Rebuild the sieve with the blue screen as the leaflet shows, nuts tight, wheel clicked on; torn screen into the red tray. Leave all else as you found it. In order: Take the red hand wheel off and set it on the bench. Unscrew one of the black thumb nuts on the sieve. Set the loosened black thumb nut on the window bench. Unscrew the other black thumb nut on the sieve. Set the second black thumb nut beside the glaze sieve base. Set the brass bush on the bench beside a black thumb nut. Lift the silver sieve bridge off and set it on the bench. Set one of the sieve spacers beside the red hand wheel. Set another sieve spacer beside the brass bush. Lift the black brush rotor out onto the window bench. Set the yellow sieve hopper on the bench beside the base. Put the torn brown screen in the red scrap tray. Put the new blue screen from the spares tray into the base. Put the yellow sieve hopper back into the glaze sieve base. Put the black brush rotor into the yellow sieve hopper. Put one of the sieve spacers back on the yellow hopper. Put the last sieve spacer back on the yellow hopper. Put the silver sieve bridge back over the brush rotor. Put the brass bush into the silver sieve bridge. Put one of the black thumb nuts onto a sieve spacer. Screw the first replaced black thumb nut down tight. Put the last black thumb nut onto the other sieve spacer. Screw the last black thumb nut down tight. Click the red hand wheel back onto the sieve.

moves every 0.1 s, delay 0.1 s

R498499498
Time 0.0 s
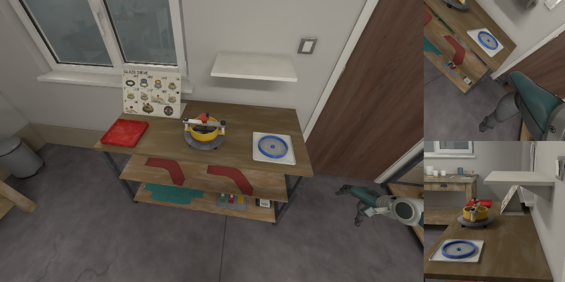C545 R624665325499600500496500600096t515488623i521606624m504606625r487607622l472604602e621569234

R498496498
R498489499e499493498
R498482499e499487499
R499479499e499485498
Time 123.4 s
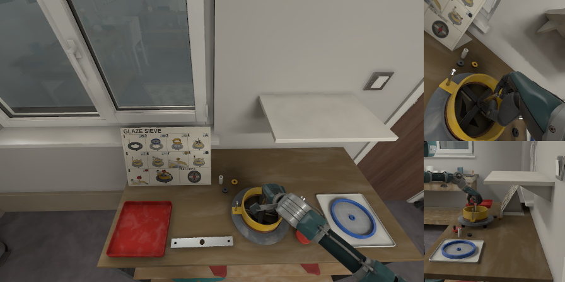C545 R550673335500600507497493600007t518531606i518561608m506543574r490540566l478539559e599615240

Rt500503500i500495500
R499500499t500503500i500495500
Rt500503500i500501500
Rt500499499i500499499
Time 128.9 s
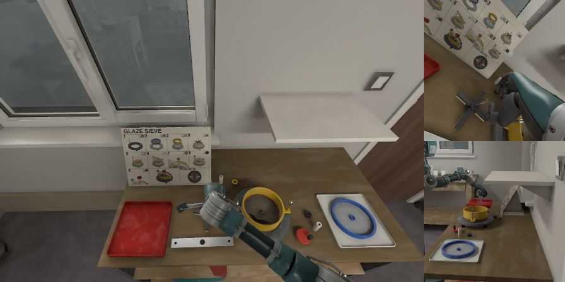C545 R496672335500600506497494600019t517524609i517571612m506543577r490541565l478539559e564633259

Rt498470507i506526505m501559537r500500501
Rt498481500i503513500m501546518
Rt499491498i503505499m501529503
hold
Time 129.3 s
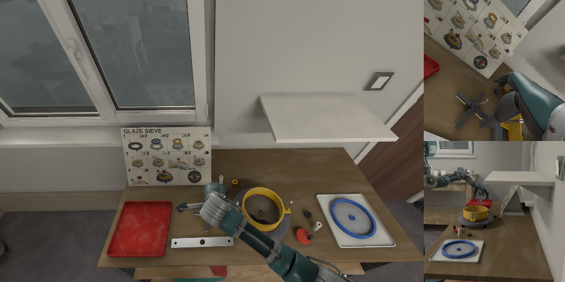C545 R496672335500600506497494600096t516490624i522605624m506598626r490540566l478540560e564633259

Ri502501500
R501497498t500503501i501497501m500497500
R509485494502500500500t500508502i500491501m500491500
R521474490505500500500t500511501i500488500m500489499e526492493
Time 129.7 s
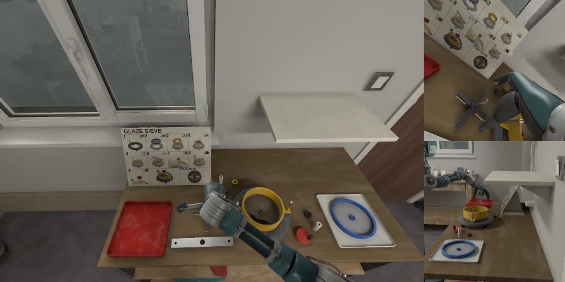C545 R496672335500600507497494600096t515488623i524604625m506606626r490540566l478540560e565633259

R535478484506500500500t499512500i500490499m500489499
R544491480505501500500t499510500i500491500m500489500
R548499479504501500500t499511500i500488500m500488500
R548500479504500500500t500513500i500487500m500488500
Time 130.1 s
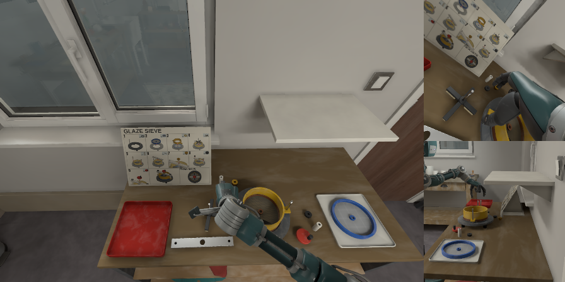C545 R511664329500599514498486599071t515503624i524589625m506590625r490540566l478540560e582628249

R547500479504500500500t500511500i500489500m500488500e548470470
R547500479504500500500t500510500i500488500m500488500e546464471
R548500479504500500500t500510500i500489500m500488500e544459471
R548501479505500499500t500509500i500495500m500495500e540456472
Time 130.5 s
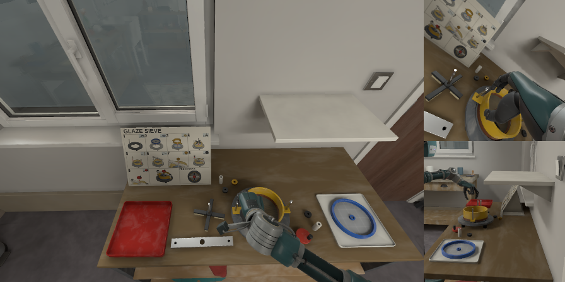C545 R530664322500598520498480598042t515517625i524573626m506574625r490540566l478540560e600614237

R545507480505501500500t500508500i500496500m500495500
R540514482505501500500t501502499i500497499
R526518488t500501500i500498500m500498500
R511517494502500499500t500502500i500499500
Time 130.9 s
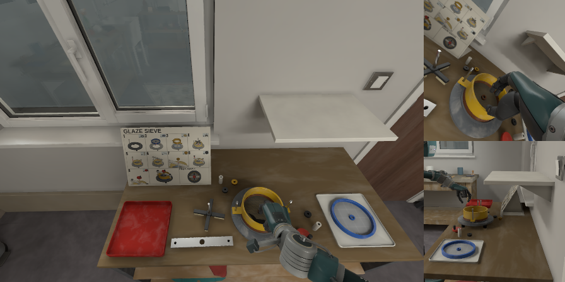C545 R548668315500596526499474596028t515525624i524567625m506568625r490540566l478540560e610601228

R501511499502500500500t501509499i500497500m500497499r500500498l501500498
R499506500t500501500i500499500m500499500r500499500l501500500
Rt500499500i500501500
Rr500500501
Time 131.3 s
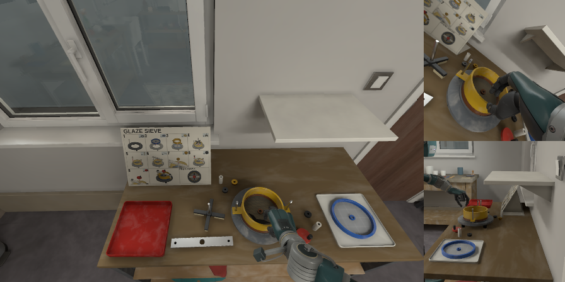C545 R549672314500596528499472596021t516529624i524565625m506566625r490540565l479540559e609602226

Rm500501500
hold
hold
R499507499t500505500i500495500m500495500
R499515499m500495500
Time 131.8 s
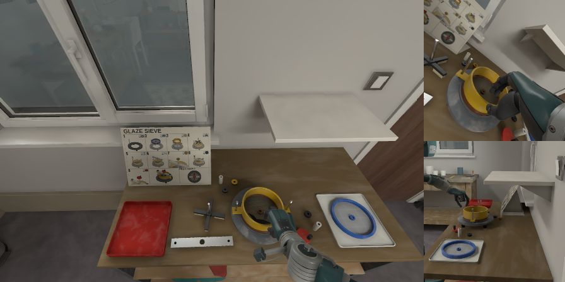C545 R549672314500596528499472596026t515526624i524567625m506567625r490540566l479540559e609603226

R499521499t500505500i500495500
R499520499t500504500i500495500m500495500
R499519499t500504500i500495500
R499517499t500504500i500495500m500495500
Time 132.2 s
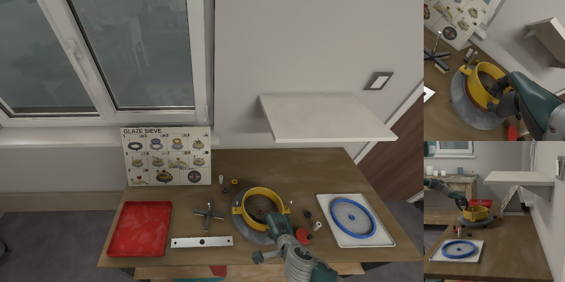C545 R549681314500596528499472596012t515533624i524559625m506560625r490540566l479540559e605608224

R499511500t500504500i500495500m500495500
R499505500t500504500i500495500m500495500
R499502499t500504500i500500499m500501500
R499502499t501511496i499494497m500495497
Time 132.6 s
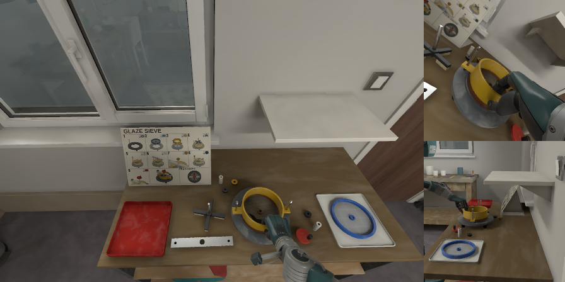C545 R549684314500596528499472596005t515536625i524556626m506556626r490540566l479540559e603609224

Rt504531484i496483492m499485491r500500497l500500498
Rt507546468i494473486m498475484
Rt508548464i493471484m498473482r500500497l500500497
Rr500500497
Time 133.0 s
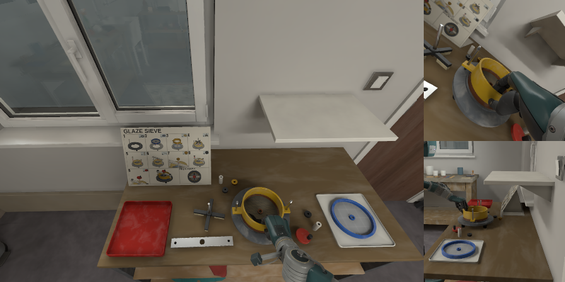C545 R549684314500596528499472596000t516540623i524556625m506556625r490540563l479540557e603610224

Rt508546465i493471483r500500497l501500498
Rr500500497l501501498
Rr500500497l500501498
R499500500
Rt507546466r500501497l500500498
hold
R499500500l500501498
hold
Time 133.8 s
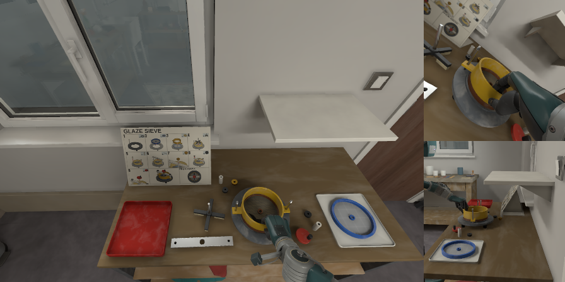C545 R549684314500596528499472596000t516540623i524556625m507556625r491541557l478541552e603610224

Rr499501499l500501499
Re503497504
R499499500
R500498500r500502499l500500499
R500495499
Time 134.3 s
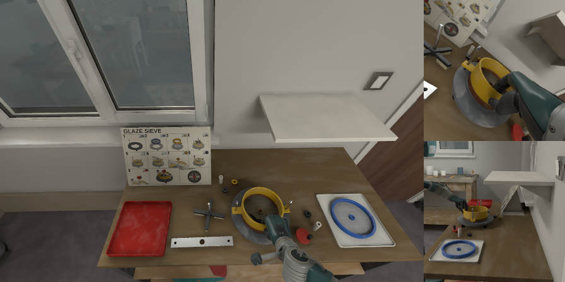C545 R549684314500596528499472596000t516540623i524556625m507556625r490542556l478542552e604609225

R499493499
R499493499
R499493500
R499493500
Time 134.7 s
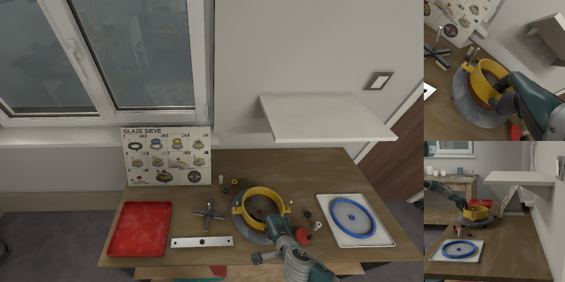C545 R549682314500596528499472596000t516541623i524556625m507556625r490543556l478542551e605608225

R499492499
R499492499
R499493499
R499493499
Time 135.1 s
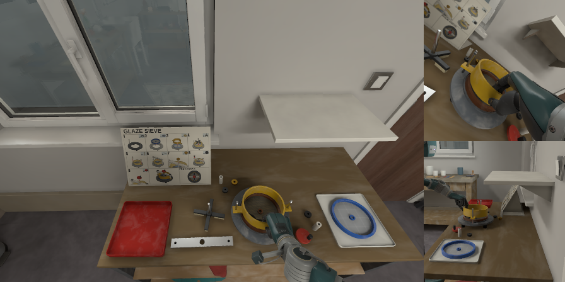C545 R549680314500596528499472596000t516541623i524556625m507556625r490543556l478542551e606607225

R499492499
R499492499
R499493499
R499493499
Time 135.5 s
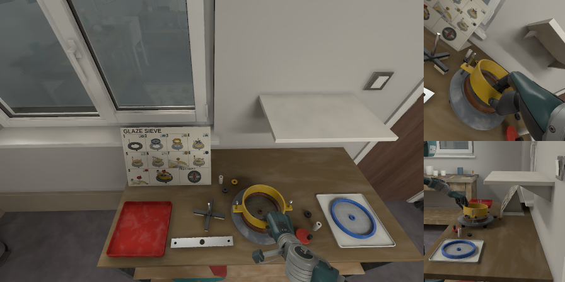C545 R549677314500596528499472596000t516541623i524556625m507556625r490543556l478542551e607605226

R500493499
R500492499t507545467i492470483m497473481
R499493499
R499492499
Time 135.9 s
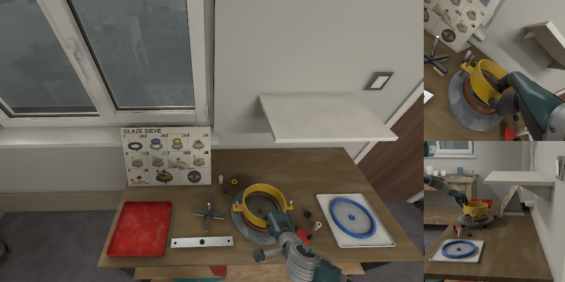C545 R549674314500596528499472596000t516541623i524556625m507556625r490543556l478542551e608604226

R499492499
R499492498
R499493499
R499493498
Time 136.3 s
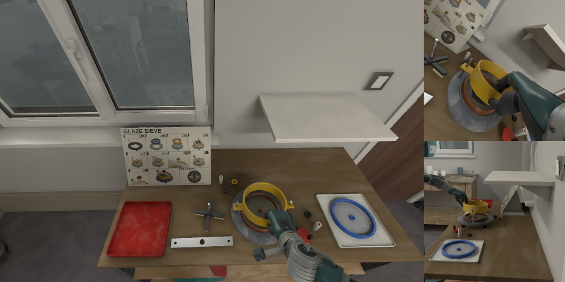C545 R549672314500596528499472596000t516541623i524556625m507556625r490543556l478542551e609603226

R499493499
R499492499
R500492499
R500492498
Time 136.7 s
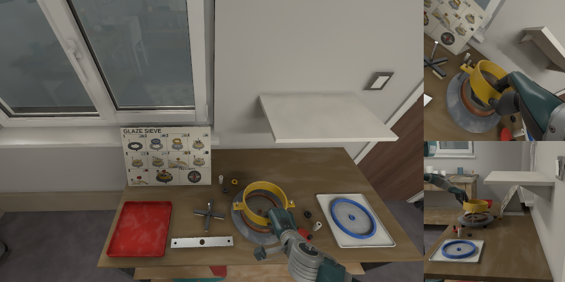C545 R549670314500596528499473596000t516541623i524556626m507556625r490543556l478542551e610601227

R499499499
R500501498
hold
R499499499
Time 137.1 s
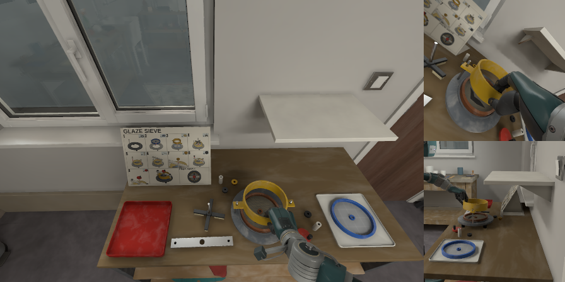C545 R549669314500596528499472596000t516541623i524556626m507556625r490543556l478542551e610601227

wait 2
Rt506545468i492470482
R500500499501500501500
R500501500501500502500
R500499500500500502500
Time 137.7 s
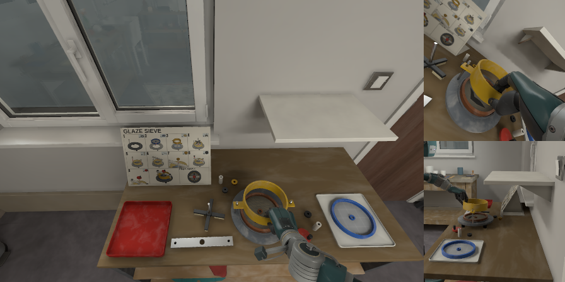C545 R549670314498596528499472596000t516541623i524556625m507556625r490543556l478542551e610601226

R500495500
R499493500
R499492499
R500492499
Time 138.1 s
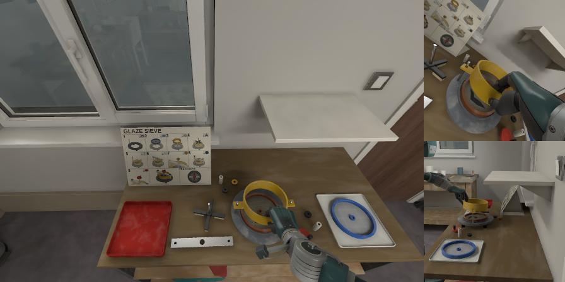C545 R549668314498596527500473596000t516540623i524556625m507556625r490543556l478542551e611600227

R500492499
R499493499
R499492499501500500500
R500492499
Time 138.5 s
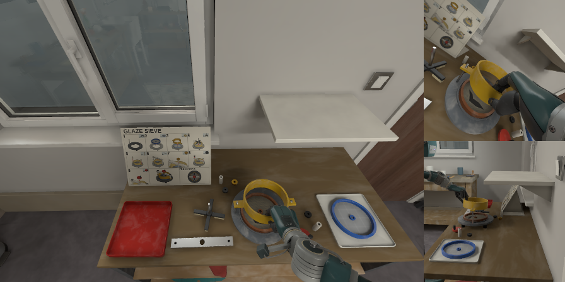C545 R549666314498596527500473596000t516541623i524556626m507556625r490543556l478542551e612598227

R500492499
R499493499
R499493499
R499492499
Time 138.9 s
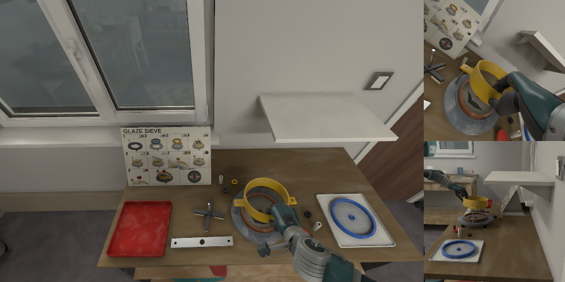C545 R550663314497596528500472596000t516541623i524556626m507556625r490543556l478542551e612597228

R500492498
R499493499
R498493500
R498493500t506544469i492470482m497472481
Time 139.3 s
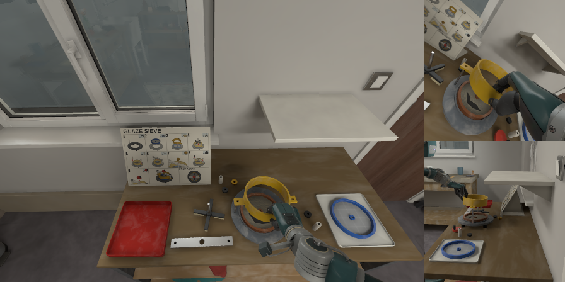C545 R549660314497596528500472596000t516540623i524556625m507556625r490543556l478542551e613595229

R499493499
R499493499
R499493499
R499495500
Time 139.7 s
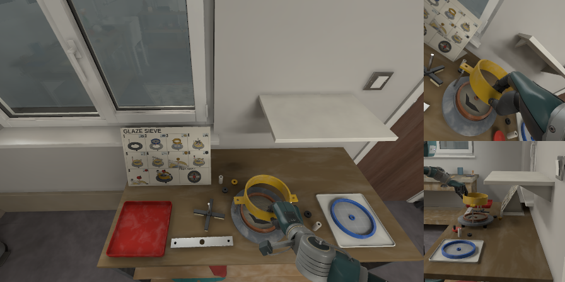C545 R549658314497596528500472596000t516540623i524555625m507556625r490543556l478542551e614593229

hold
hold
R499499499
hold
R499497499
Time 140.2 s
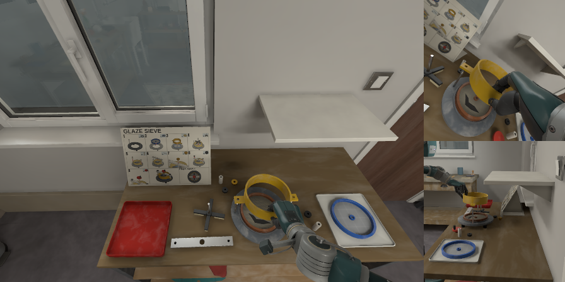C545 R550657314497596528500472596000t516540623i524555625m507556625r490543556l478542551e614593229

R499494499
R503487503
R512479511502500500500
R524481521
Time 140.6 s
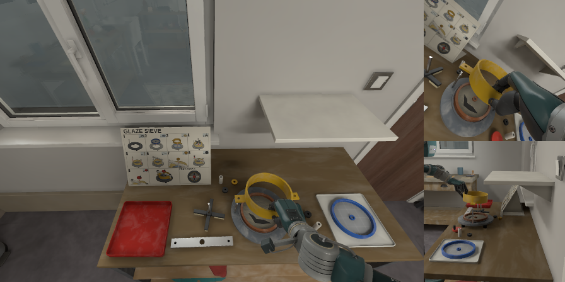C545 R551654315497596528500472596000t516540623i524555625m507556625r490543556l478542551e615591230

R533495527502500500500
R538509531
R539514532502500500500e502493507
R539514533
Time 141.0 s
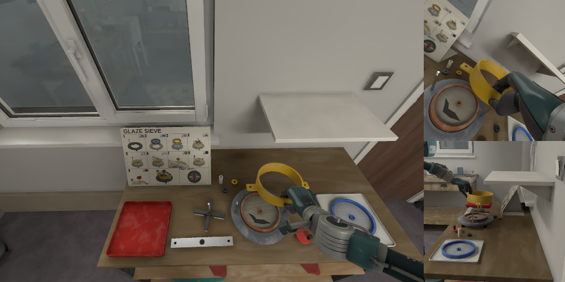C545 R564654326497596529499471596000t516540623i524555625m507556625r490543556l478542551e619581234

R538516532502500500500
R536521530502501500500
R533527527503501500500
R530533524
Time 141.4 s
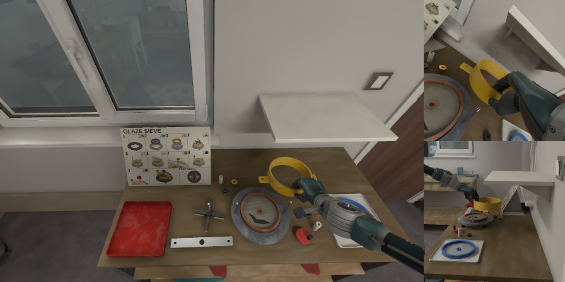C545 R580662339497595531500469595000t516540623i524555625m506556625r490543556l478542551e618584236

R528537523502500500500
R526539521502500500500
R523542519
R517544514502500499500
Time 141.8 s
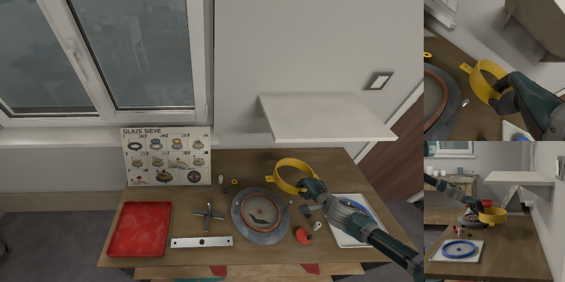C545 R591677349496594533500467594000t516540623i524555625m506556625r490543556l478542551e612596240

R509546508502500499500t506544470i492469481m497472480
R502542501
R499532499
R499520498
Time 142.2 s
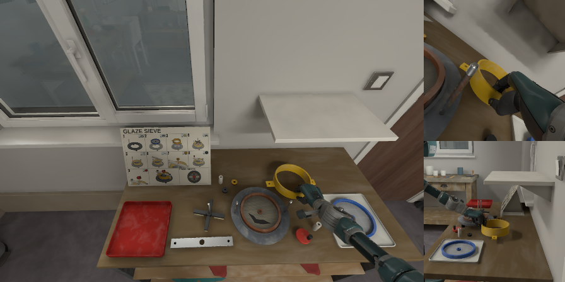C545 R595696352497594534500466594000t516540623i524555625m507556625r490543556l478542551e600613244

R499511499
R499505499
hold
R499501499
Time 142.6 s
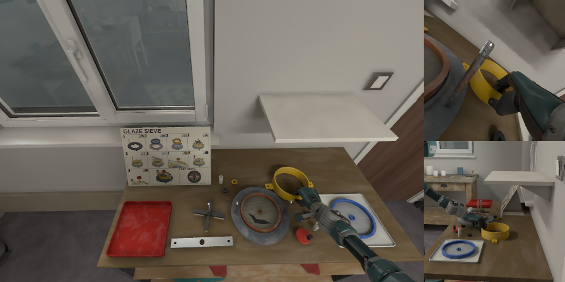C545 R595699352497594535500465594000t516540623i524555625m507556625r490543556l478542551e597616245

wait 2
Rt502527487i496482491m498483490
R499500499t500503499i500498499m500498499
Rt500499500i500501500m500501500
Rt500499500i499502500m499501500
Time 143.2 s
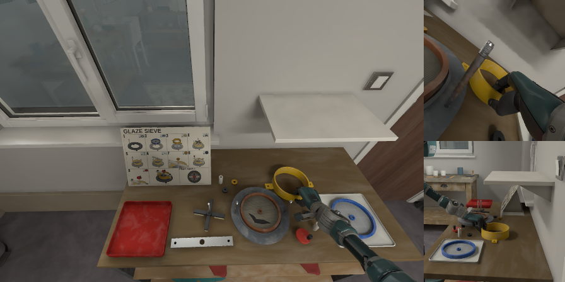C545 R595699352497594535500465594004t516538623i525557626m507557625r490543556l478542551e597616245

R499499499t500499500i499502500m499501500
R499496499t500498500i500502500m500502500
R499487499t499492500i500507500m500508500r500499502l500499501
R499478499t499488500i500509499m500511499r500498506l501498505
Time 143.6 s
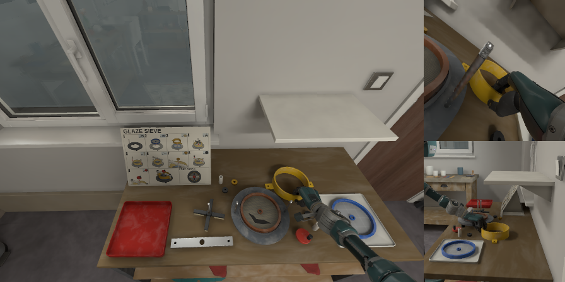C545 R595699352497594535500465594008t516536624i524559626m507559626r490543556l478542551e597616245

R499471498t499491501i500507500m499507500r500498504l500499504
R499470498r500497504l500499503
R499480499r500498504l501498503
R499492499l501498503
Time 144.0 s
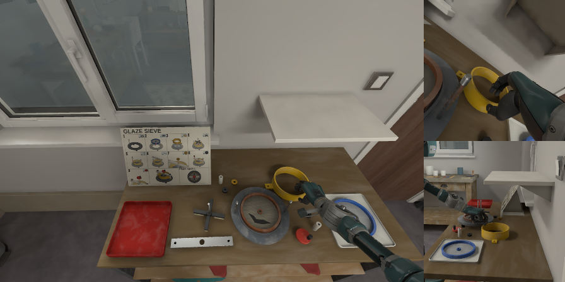C545 R595687352497594535500465594027t515526624i524567626m506568625r490539562l478539556e605607243

hold
Rr500500502l500500501
Rl500501501
Rr500501501
Rr500501501l500501501
R499498499
hold
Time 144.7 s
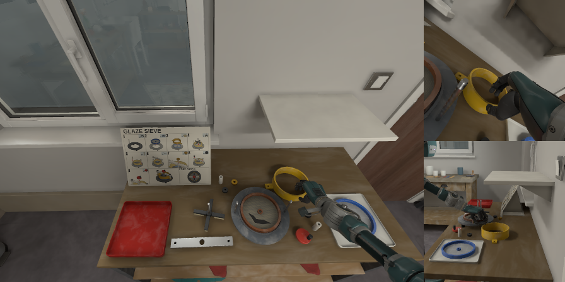C545 R595687352497594535500465594027t515526624i524567626m506568625r490540565l479539559e605607243

hold
hold
Rt500499500i499502500m500499499
Rt500492502i499512502m500491494
Rt500478502i496525502m499481478
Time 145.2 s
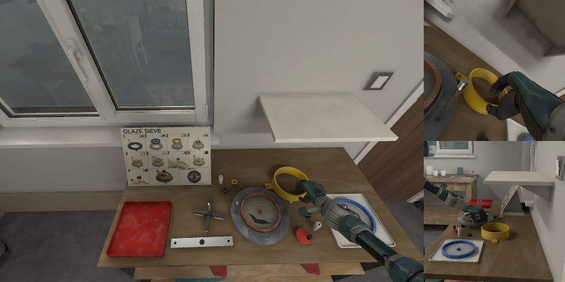C545 R595687352497594535500465594029t515524625i523571626m506565624r490540566l478539559e605607243

Rt500468500i494532499m500479463
Rt501471497i493526496m500488461
Ri495514496m501495472
Rt500492498m501499488
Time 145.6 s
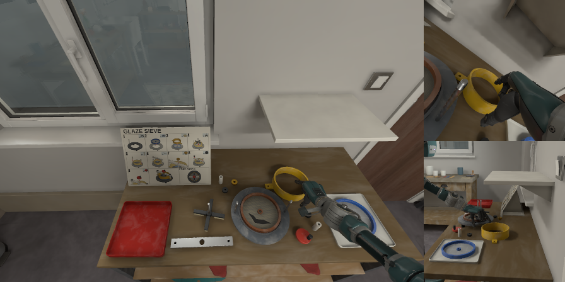C545 R595687352497594535500465594069t515491624i516604624m506545580r490540566l478539559e605607243

Rm501499495
hold
R496487498499499500500t500505501i500490501m500500498
R490465497496498499500t500511501i500484501
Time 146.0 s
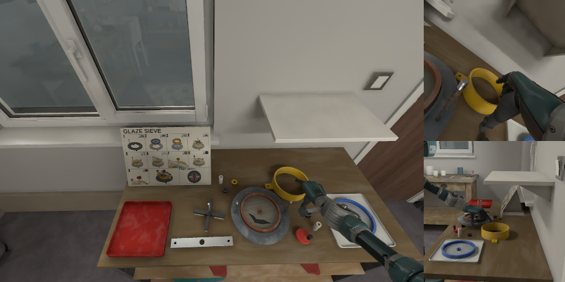C545 R595686352497594534499466594069t515489623i515603624m507544575r490540566l478539559e606606243

R481449493493497499500t500512501i500484497e533438515
R472448488492497499500t500511499i500487489
R464455484491497499500t500510494i501488483
R458461483491496499500t500512486i501490486
